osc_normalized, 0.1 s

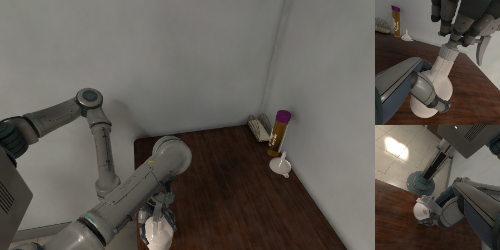R 525 8 242, 26 -4 -96, -95 15 -26, 21, tips 15 29 122, 21 64 123, 4 64 123, -12 62 120, -28 63 108. L 526 9 111, 31 -76 -57, -93 -38 -1, 77, tips 15 0 122, 22 -92 122, 4 -93 123, -13 -94 120, -28 -91 104. Camera 583 -388 868, 6 78 -63, 100 -8 -1

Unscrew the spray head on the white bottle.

[0.000, 0.000, 0.000, 0.000, 0.000, 0.000, 0.64, 0.000, -0.026, 0.000, 0.000, -0.007, 0.000, 0.000, 0.013, 0.001, 0.000, 0.000, 0.000, 0.000, -0.009, 0.000, 0.000, 0.000, 0.000, 0.000, 0.000, 0.000, -0.34, 0.000, 0.000, 0.000, 0.000, 0.000, 0.000, 0.000, 0.000, 0.000, 0.000, 0.000, 0.000, 0.000, 0.000, 0.000]
